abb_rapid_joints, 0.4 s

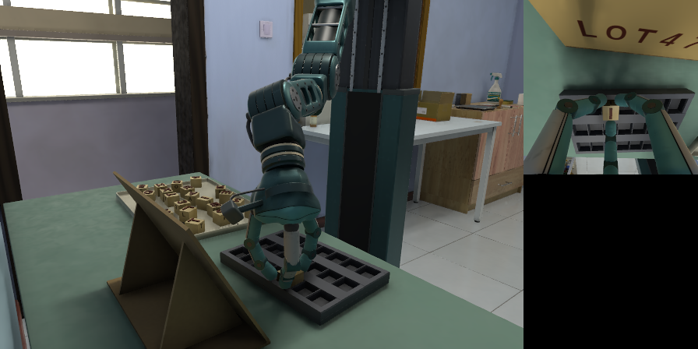R joints -24 39 51 22 -58 142, 572 260 41, -3 -3 -100, -56 -83 4, 33, tips 0 -16 153, 14 8 152, -37 21 153. Torso joints 701. Base. Camera 960 600 332, -69 -68 -27, -70 71 1
MoveAbsJ [-24.5,39.0,50.6,22.2,-58.1,142.4], vmax, fine, tool0;
g_MoveTo 33.0;
Set_thumb [0.0,-16.1,152.6];
Set_index [13.8,7.9,152.2];
Set_middle [-36.7,21.2,152.9];
Set_torso [700.7];
Set_base [0.0,0.0,0.0];

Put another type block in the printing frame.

MoveAbsJ [-22.1,36.5,60.4,22.6,-66.0,141.9], vmax, fine, tool0;
g_MoveTo 32.9;
Set_thumb [0.0,-16.0,151.7];
Set_index [13.9,7.8,152.7];
Set_middle [-36.7,20.9,153.0];
Set_base [0.1,0.0,0.0];
